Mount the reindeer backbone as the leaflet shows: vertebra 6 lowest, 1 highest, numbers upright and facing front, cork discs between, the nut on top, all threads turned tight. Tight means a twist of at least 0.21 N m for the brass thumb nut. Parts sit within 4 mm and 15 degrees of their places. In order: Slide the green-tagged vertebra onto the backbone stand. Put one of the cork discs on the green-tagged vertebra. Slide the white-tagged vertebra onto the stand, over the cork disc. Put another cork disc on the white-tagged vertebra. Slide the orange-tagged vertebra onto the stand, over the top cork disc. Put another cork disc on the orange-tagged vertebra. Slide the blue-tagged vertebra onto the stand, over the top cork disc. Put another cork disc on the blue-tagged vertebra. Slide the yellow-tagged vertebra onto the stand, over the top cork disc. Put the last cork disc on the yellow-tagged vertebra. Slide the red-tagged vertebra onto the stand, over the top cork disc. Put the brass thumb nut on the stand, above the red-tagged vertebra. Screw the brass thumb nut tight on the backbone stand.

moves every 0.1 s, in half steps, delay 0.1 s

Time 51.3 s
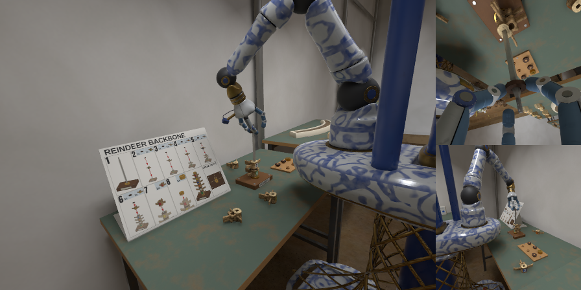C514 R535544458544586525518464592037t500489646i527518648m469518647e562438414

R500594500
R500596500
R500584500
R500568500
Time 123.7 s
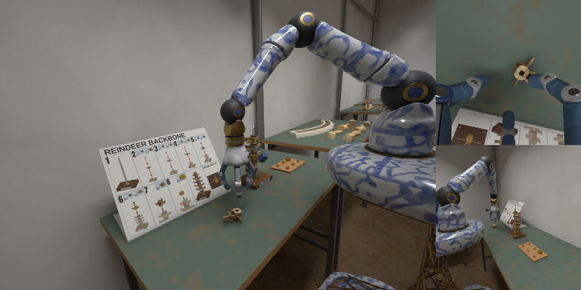C514 R507578396501600499411500454061t500462647i533519647m466520647e563460417

R490520476
hold
R500500500
hold
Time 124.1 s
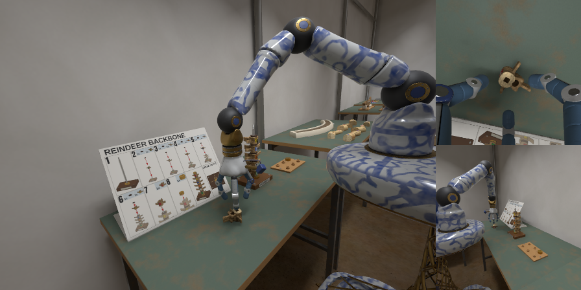C514 R506581393500600499411500454061t500462647i533519647m467519647e561462415

R500502502t500503500i497498500m502498500
R500516502t500504499i495498499m504497499
R500530502t500511497i487492496m513492496
R500532502t500502500i498499500m502499500
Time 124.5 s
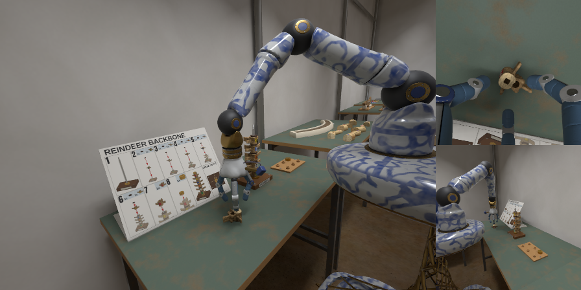C514 R506584393500600499411500454050t500467646i528516646m471516646e560465415

R500530500500500502500t500507499i492495498m508496498
R500526500t500496502i505503502m496503502
R500524500
R500520500t500495501
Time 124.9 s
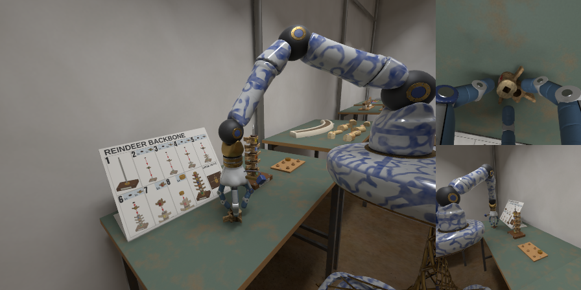C514 R506590393499600499411499455047t500468647i527516646m473516646e558468415

R500516500
R500510500
Rm499500500
hold
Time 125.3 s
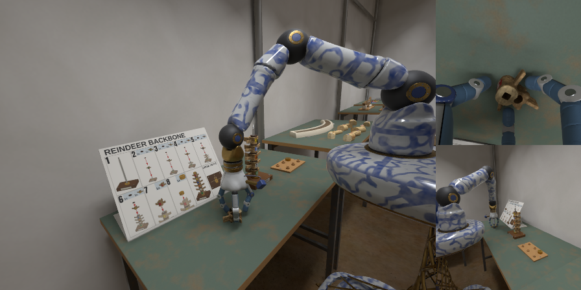C514 R506593393499600499411499455052t500466647i529517647m471517647e557470415

hold
Rt500505500i495497500m504498500
hold
Rt500505500m504498500
Rt500505500i495497500m504498500
Rt500505500i495497500m504498500
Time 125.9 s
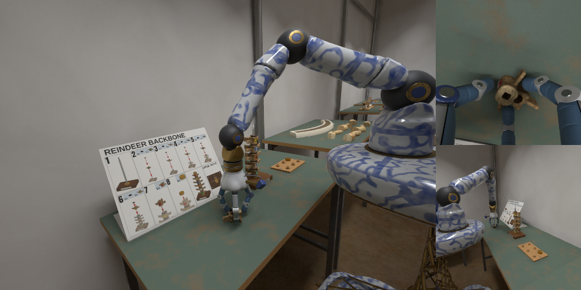C514 R506593393499600499411499455042t500471647i525514647m474515647e557470415

Rt500505500i495497500m504498500
Rt500505500i495497500m504497500
Rt500505500i495497500m504497500
Rt500505500i495497500m504497500
